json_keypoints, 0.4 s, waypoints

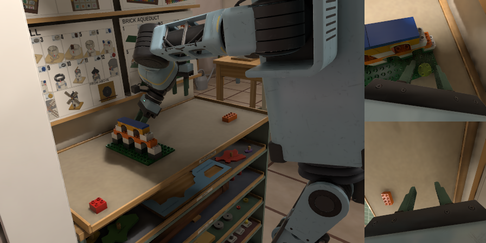R 562 -139 929, -1 0 -100, 100 8 -1, 47. L 576 122 859, 33 48 -81, 83 -56 0, 47. Base. Camera -200 833 1305, 57 -73 -38, -80 -60 -5
{"right": {"points": [562.6, -139.3, 1049.4, 528.6, -141.6, 929.6, 595.1, -136.4, 929.2]}, "left": {"points": [536.5, 64.8, 956.6, 603.3, 103.8, 859.0, 548.0, 140.9, 858.8]}, "base": [0.0, 0.0, 0.000]}

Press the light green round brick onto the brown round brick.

{"right": {"points": [561.8, -139.5, 1049.5, 527.9, -141.7, 929.7, 594.3, -136.5, 929.3]}, "left": {"points": [530.1, 60.0, 977.3, 596.8, 98.8, 879.6, 541.5, 136.0, 879.3]}, "base": [-0.1, 0.1, 0.000]}
